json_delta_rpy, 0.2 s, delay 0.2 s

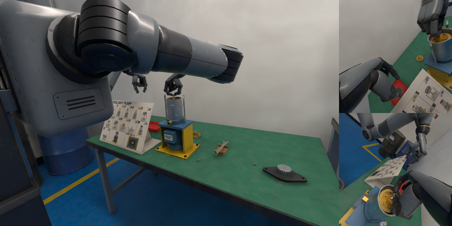R 575 17 313, 0 -1 -100, -10 100 -1, 0, tips 17 35 108, 25 58 109, 6 45 64, -14 43 56. L 553 254 340, 1 1 -100, -97 26 0, 12, tips 17 -27 124, 25 -66 125, 6 -44 75, -13 -40 66. Base. Camera -95 -498 456, 74 61 -27, 62 -78 -8

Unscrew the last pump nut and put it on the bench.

{"right": {"position": {"x": 0.2, "y": 0.2, "z": 1.1}}}
